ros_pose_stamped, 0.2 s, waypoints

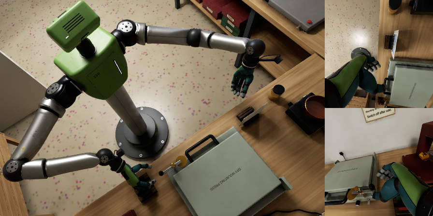R 576 -219 211, 43 63 -65, 83 -56 -1, 48, tips 15 15 124, 21 78 125, 4 78 125, -13 78 122, -27 80 109. L 679 322 280, 33 -78 -53, 29 -45 85, 54, tips 15 -12 124, 21 -82 125, 4 -81 125, -13 -82 122, -28 -84 110. Camera 788 -191 1199, -35 23 -91, 75 65 -13
right_pose: {position: {x: 0.5763, y: -0.2189, z: 0.2113}, orientation: {x: -0.803, y: -0.422, z: -0.371, w: 0.199}}
right_gripper: {position: 0.0475}
right_thumb: {thumb_x: 0.0149, thumb_y: 0.0154, thumb_z: 0.1241}
right_index: {index_x: 0.0209, index_y: 0.0780, index_z: 0.1253}
right_middle: {middle_x: 0.0038, middle_y: 0.0779, middle_z: 0.1251}
right_ring: {ring_x: -0.0127, ring_y: 0.0783, ring_z: 0.1215}
right_little: {little_x: -0.0271, little_y: 0.0804, little_z: 0.1094}
left_pose: {position: {x: 0.6789, y: 0.3224, z: 0.2804}, orientation: {x: 0.848, y: 0.212, z: 0.078, w: 0.479}}
left_gripper: {position: 0.0543}
left_thumb: {thumb_x: 0.0151, thumb_y: -0.0123, thumb_z: 0.1242}
left_index: {index_x: 0.0209, index_y: -0.0817, index_z: 0.1252}
left_middle: {middle_x: 0.0037, middle_y: -0.0814, middle_z: 0.1249}
left_ring: {ring_x: -0.0127, ring_y: -0.0821, ring_z: 0.1215}
left_little: {little_x: -0.0278, little_y: -0.0841, little_z: 0.1096}

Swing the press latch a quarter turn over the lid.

right_pose: {position: {x: 0.5778, y: -0.2159, z: 0.2083}, orientation: {x: -0.803, y: -0.422, z: -0.371, w: 0.199}}
right_gripper: {position: 0.0469}
right_thumb: {thumb_x: 0.0148, thumb_y: 0.0155, thumb_z: 0.1240}
right_index: {index_x: 0.0209, index_y: 0.0777, index_z: 0.1253}
right_middle: {middle_x: 0.0038, middle_y: 0.0772, middle_z: 0.1250}
right_ring: {ring_x: -0.0126, ring_y: 0.0778, ring_z: 0.1216}
right_little: {little_x: -0.0271, little_y: 0.0795, little_z: 0.1094}
left_pose: {position: {x: 0.6789, y: 0.3225, z: 0.2804}, orientation: {x: 0.848, y: 0.212, z: 0.078, w: 0.479}}
left_gripper: {position: 0.0546}
left_thumb: {thumb_x: 0.0147, thumb_y: -0.0127, thumb_z: 0.1241}
left_index: {index_x: 0.0209, index_y: -0.0819, index_z: 0.1252}
left_middle: {middle_x: 0.0037, middle_y: -0.0810, middle_z: 0.1249}
left_ring: {ring_x: -0.0126, ring_y: -0.0823, ring_z: 0.1216}
left_little: {little_x: -0.0277, little_y: -0.0835, little_z: 0.1095}
